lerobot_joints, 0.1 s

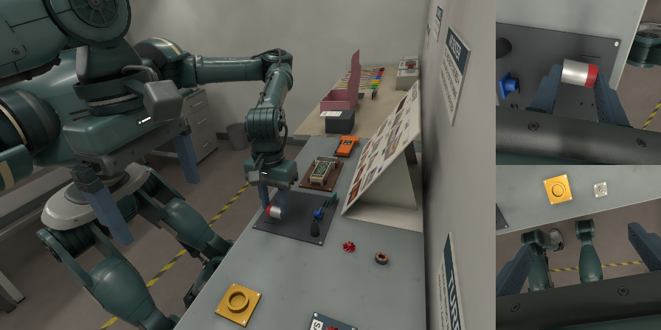R joints 109 45 -88 115 -72 98 -109, 385 -160 267, 0 0 -100, 0 -100 0, 110. L joints 82 36 -98 111 80 -81 -19, 397 110 53, 0 0 -100, -100 10 0, 39. Torso joints 257. Base. Camera 633 -327 445, -49 73 -48, 87 47 -16
{"right_j1.pos": 108.6, "right_j2.pos": 45.0, "right_j3.pos": -87.8, "right_j4.pos": 114.5, "right_j5.pos": -71.6, "right_j6.pos": 98.2, "right_j7.pos": -108.9, "right_grip.pos": 100, "left_j1.pos": 82.0, "left_j2.pos": 35.6, "left_j3.pos": -97.6, "left_j4.pos": 111.0, "left_j5.pos": 79.6, "left_j6.pos": -81.1, "left_j7.pos": -18.8, "left_grip.pos": 35, "t1.pos": 256.7, "forward.pos": 0.0, "left.pos": 0.0, "turn_left.pos": 0.0}

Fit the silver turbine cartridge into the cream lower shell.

{"right_j1.pos": 108.6, "right_j2.pos": 45.0, "right_j3.pos": -87.8, "right_j4.pos": 114.6, "right_j5.pos": -71.6, "right_j6.pos": 98.2, "right_j7.pos": -108.8, "right_grip.pos": 100, "left_j1.pos": 84.6, "left_j2.pos": 37.8, "left_j3.pos": -95.1, "left_j4.pos": 112.8, "left_j5.pos": 83.0, "left_j6.pos": -84.0, "left_j7.pos": -15.8, "left_grip.pos": 30, "t1.pos": 256.8, "forward.pos": 0.1, "left.pos": 0.1, "turn_left.pos": 0.0}
